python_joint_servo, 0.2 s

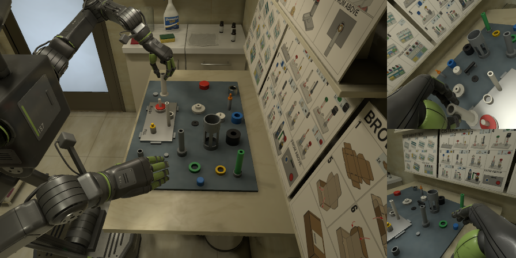R joints 79 80 -65 114 -64 49 -158, 439 -218 181, -8 64 -76, 94 30 16, 96, tips 15 -12 123, 21 106 124, 4 106 125, -13 107 122, -28 104 102. L joints 136 64 -116 120 89 -67 44, 445 241 180, 0 1 -100, -98 22 0, 13, tips 15 -32 124, 24 -60 125, 6 -61 125, -10 -41 57, -22 -42 51. Torso joints 340. Base. Camera 585 -615 674, -2 74 -67, 100 2 0
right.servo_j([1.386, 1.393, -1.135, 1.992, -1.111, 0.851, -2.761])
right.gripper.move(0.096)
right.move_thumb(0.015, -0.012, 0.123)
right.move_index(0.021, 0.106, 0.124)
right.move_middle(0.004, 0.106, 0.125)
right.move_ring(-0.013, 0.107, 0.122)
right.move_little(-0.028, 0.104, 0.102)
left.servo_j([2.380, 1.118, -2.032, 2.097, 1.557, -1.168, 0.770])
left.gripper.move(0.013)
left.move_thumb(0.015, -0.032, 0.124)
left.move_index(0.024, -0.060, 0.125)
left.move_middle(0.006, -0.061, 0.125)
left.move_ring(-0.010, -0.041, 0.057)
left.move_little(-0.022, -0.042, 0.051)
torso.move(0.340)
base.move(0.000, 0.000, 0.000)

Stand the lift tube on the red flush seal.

right.servo_j([1.386, 1.393, -1.135, 1.993, -1.113, 0.851, -2.760])
left.servo_j([2.393, 1.123, -2.019, 2.166, 1.549, -1.197, 0.854])
left.gripper.move(0.000)
left.move_thumb(0.016, -0.046, 0.120)
left.move_index(0.022, -0.053, 0.123)
left.move_middle(0.006, -0.054, 0.122)
left.move_ring(-0.010, -0.043, 0.056)
left.move_little(-0.021, -0.041, 0.052)
